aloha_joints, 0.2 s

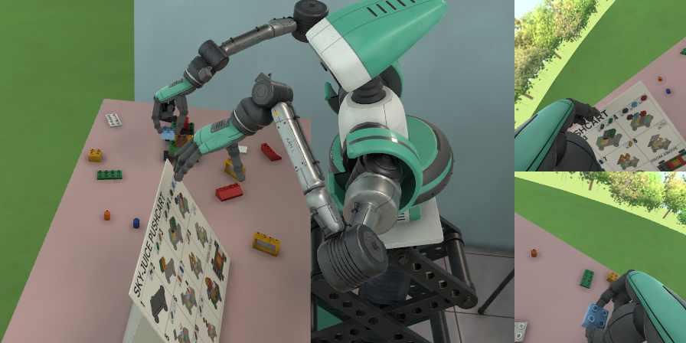R joints 118 68 -103 117 73 -52 56, 559 -187 126, -1 24 -97, 100 8 1, 15, tips 16 25 124, 15 67 125, 7 45 63, -10 42 56, -22 42 51. L joints 119 81 -59 130 92 -98 48, 416 269 322, 0 0 -100, -100 0 0, 96, tips 15 12 123, 21 -106 124, 4 -106 125, -12 -107 122, -28 -104 102. Torso joints 140. Base. Camera 335 1606 1251, -1 -82 -57, -100 -5 8
[2.076, 1.421, -1.032, 2.274, 1.612, -1.710, 0.840, 1.00, 0.015, 0.012, 0.123, 0.021, -0.106, 0.124, 0.004, -0.106, 0.125, -0.012, -0.107, 0.122, -0.028, -0.104, 0.102, 2.066, 1.194, -1.805, 2.048, 1.270, -0.903, 0.975, 0.16, 0.016, 0.025, 0.124, 0.015, 0.067, 0.125, 0.007, 0.045, 0.063, -0.010, 0.042, 0.056, -0.022, 0.042, 0.051, 0.140, 0.000, 0.000, 0.000]

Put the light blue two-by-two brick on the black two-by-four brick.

[2.073, 1.428, -1.033, 2.273, 1.612, -1.705, 0.834, 1.00, 0.015, 0.012, 0.123, 0.021, -0.106, 0.124, 0.004, -0.106, 0.125, -0.012, -0.107, 0.122, -0.028, -0.104, 0.102, 2.066, 1.188, -1.805, 2.046, 1.268, -0.905, 0.980, 0.00, 0.017, 0.039, 0.121, 0.017, 0.054, 0.122, 0.007, 0.045, 0.063, -0.010, 0.042, 0.056, -0.022, 0.042, 0.051, 0.140, -0.011, -0.043, -0.003]
